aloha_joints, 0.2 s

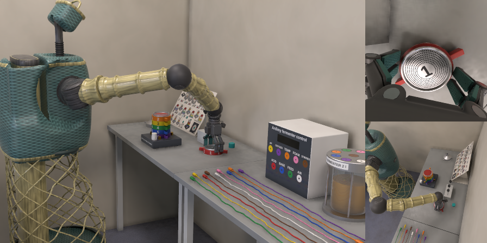R joints 111 47 46 95 -76 -61 43, 784 -341 19, 0 0 -100, -7 -100 0, 112. Torso joints 571. Base. Camera -618 -2487 780, 48 85 -23, 87 -49 2
[1.944, 0.814, 0.802, 1.655, -1.327, -1.071, 0.750, 1.00, 0.571, 0.000, 0.000, 0.000]

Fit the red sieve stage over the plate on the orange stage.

[1.938, 0.813, 0.798, 1.654, -1.331, -1.061, 0.751, 1.00, 0.571, 0.000, 0.000, 0.000]
